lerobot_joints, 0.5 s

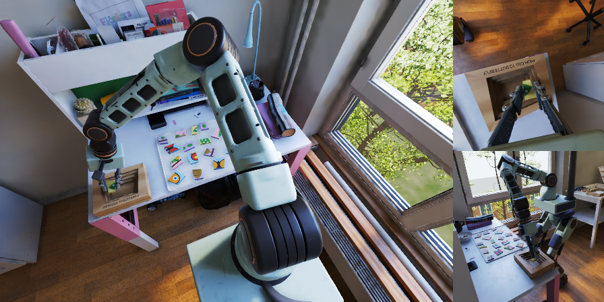R joints 7 65 60 102 -61 39 -104, 430 377 76, -3 34 -94, -1 94 34, 28. Torso joints 284. Base. Head -22 55. Camera -13 108 728, 53 -21 -82, -37 -93 0
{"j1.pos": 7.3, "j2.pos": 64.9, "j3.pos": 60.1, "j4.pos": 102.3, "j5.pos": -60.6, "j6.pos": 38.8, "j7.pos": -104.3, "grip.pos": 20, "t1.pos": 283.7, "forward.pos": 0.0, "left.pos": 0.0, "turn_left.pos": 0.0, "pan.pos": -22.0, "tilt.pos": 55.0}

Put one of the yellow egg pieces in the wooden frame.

{"j1.pos": 5.9, "j2.pos": 67.5, "j3.pos": 58.1, "j4.pos": 101.6, "j5.pos": -63.5, "j6.pos": 37.6, "j7.pos": -102.9, "grip.pos": 18, "t1.pos": 284.4, "forward.pos": -0.1, "left.pos": 0.3, "turn_left.pos": 0.0, "pan.pos": -22.0, "tilt.pos": 55.0}
